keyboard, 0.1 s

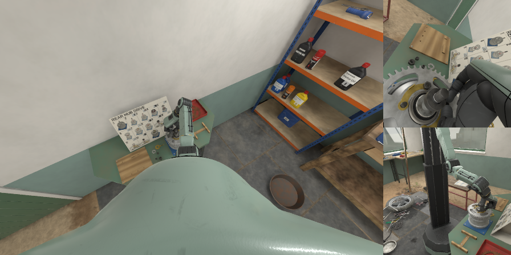R -136 852 506, 9 100 2, -97 9 -22, 0, tips 22 41 129, 24 69 131, 8 52 82, -14 49 73. Base. Head -3 58. Camera 992, 0 85 53, 100 0 0

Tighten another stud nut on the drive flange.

> e2
